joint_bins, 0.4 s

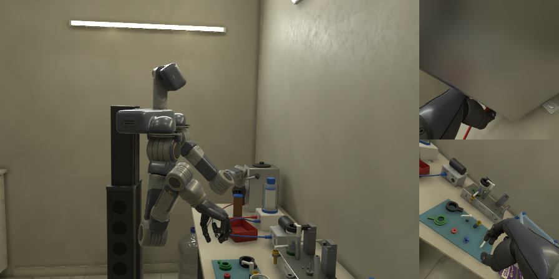R joints 107 13 -43 130 51 -115 -40, 273 -370 193, 1 0 -100, 99 16 0, 23, tips 15 28 124, 24 66 126, 7 66 125, -10 40 66, -21 40 59. L joints -12 49 85 80 -64 -52 35, 431 539 47, 11 1 -99, 7 -100 0, 10, tips 15 -36 123, 23 -60 125, 6 -61 124, -10 -43 56, -22 -42 51. Torso joints 594. Base. Camera 274 -1431 622, -2 99 -10, 100 3 2

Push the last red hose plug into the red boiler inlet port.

128 128 128 128 128 128 128 61 128 128 128 128 128 128 128 128 128 128 128 128 128 128 128 130 130 125 122 123 128 133 0 130 118 120 127 135 125 128 134 124 128 128 128 128 128 128 128 128 128 128
